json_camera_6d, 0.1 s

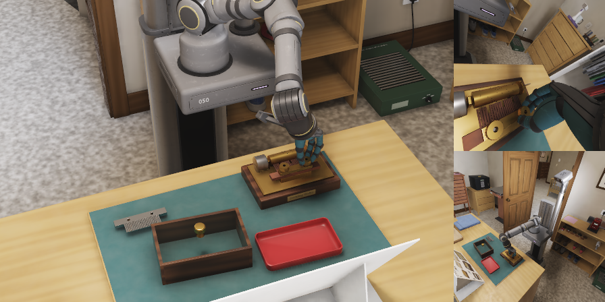R 180 18 1712, -6 83 56, 68 -38 63, 15, tips 13 27 104, 21 54 105, 5 54 105. Base. Camera 1221, -3 -76 -65
{"arm": {"position": [0.180, 0.018, 1.712], "rotation": [-0.730, -0.418, 0.541, 0.680, -0.376, 0.629], "gripper": 0.015, "thumb": [0.013, 0.027, 0.104], "index": [0.021, 0.054, 0.105], "middle": [0.005, 0.054, 0.105]}, "base": [0.000, 0.000, 0.000]}

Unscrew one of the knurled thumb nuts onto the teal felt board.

{"arm": {"position": [0.181, 0.018, 1.713], "rotation": [-0.882, -0.283, 0.376, 0.470, -0.481, 0.740], "gripper": 0.000, "thumb": [0.013, 0.037, 0.101], "index": [0.019, 0.046, 0.103], "middle": [0.005, 0.048, 0.103]}, "base": [0.000, 0.000, 0.000]}
